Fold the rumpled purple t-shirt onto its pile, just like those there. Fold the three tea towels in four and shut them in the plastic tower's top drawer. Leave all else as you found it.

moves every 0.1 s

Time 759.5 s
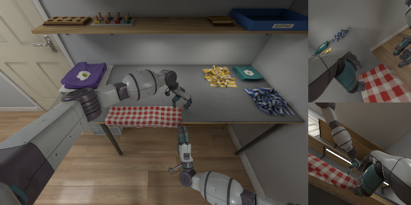C549 R543673348495507600499400507064t521516653i530600655m506601655e627632243 L547659392496600500400496503050t521477653i530407655m506406654e433588332 E500549

R500504503 L500503500
R499504503 L500503500
R499503502 L500503500
hold
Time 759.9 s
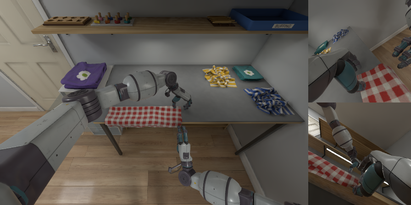C549 R543675349495507600499400507064t521516653i530600655m506601655e625633244 L547661392496600500400496503050t521477653i530407655m506406654e433589332 E500549

R500501500
hold
hold
R500500510 L500502500
R500500521 L500503500
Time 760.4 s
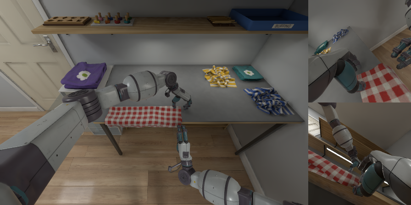C549 R543675352495507600499400507064t521516653i530600655m506601655e625633245 L547661392496600500400496503050t521477653i530407655m506406654e433589332 E500549

R500499526e495500517 L500504500
R501499525 L500504500
R501500525 L500503500e500498501
R500500525 L500503500
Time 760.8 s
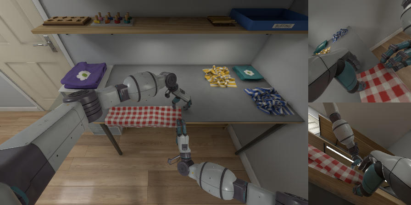C549 R543675362495507600499400507064t521516653i530600655m506601655e622634251 L547662391496600500400496503050t521477653i530407655m506406654e433589331 E500549

R500500525 L500502501
R500500523 L500503500
R500500514 L500502500
hold
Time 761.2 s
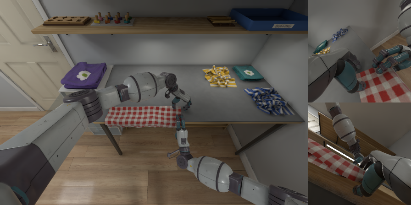C549 R543675370495507600499400507064t521516653i530600655m506601655e619634256 L547664391496600500400496503050t521477653i530407655m506406654e434590331 E500549

hold
hold
hold
hold
R500499500t500506500i500496500m500496500 L500501500
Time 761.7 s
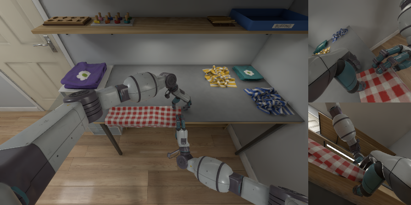C549 R543675370495507600499400507064t521516653i530600655m506601655e619634256 L547663392496600500400496503050t521477653i530407655m506406654e433590331 E500549

R500498499t500507500i500495500m500494500 L500502500
R500498498t500507500i500495500 L500502500
R500499497t500504500i500495500m500494500 L500502500
R500499496t501507499i500494499m500497499 L500502500
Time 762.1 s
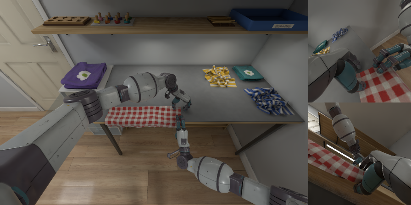C549 R543675369495507600499400507050t521524653i530594655m506594655e620634256 L547664392496600500400496503050t521477653i530407654m506407654e434590331 E500549

R500499495t500499500i500498500
R500499493t500501500i500497500m500498500
R501499491t500498500i500501500m500499500
R501499490 L500502500
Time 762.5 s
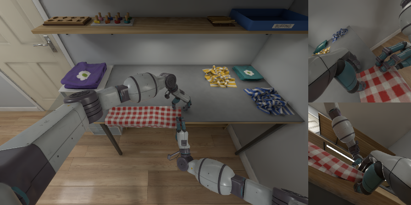C549 R543674366495507600499400507045t522525653i530590655m506591654e621634254 L547664392496600500400496503050t521477653i530407654m506407654e434590331 E500549

R500499491
R499498493
R500497495
R500495497
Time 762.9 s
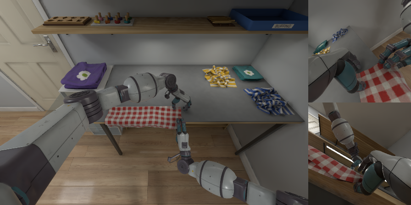C549 R543673363495507600499400507046t522525653i530591654m506591654e623633252 L547664392497600500400497503050t521477653i530407654m506407654e434590331 E500549

R500495498
R500497499 Li500499501
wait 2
Li500498500
Rt500501500i500499500m500499500 L499503500t500499500i500503500m500502500
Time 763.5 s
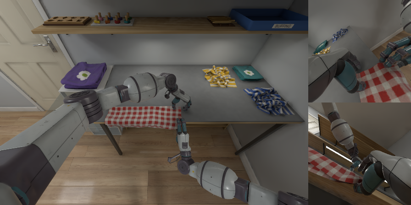C549 R543672362495507600499400507046t522525653i530591654m506591654e624633252 L547664392497600500400497503050t521478653i530408655m506407654e434590331 E500549

R500499500t500504500i500496500m500496500 L498503500t500495500i500506500m500505500
R500498500 L497503500
Rt500504500i500496500m500496500 L496503500i500507499m500505500
R500499499t500503500i500496500m500496500 L495503500t500497500i500507499m500505500
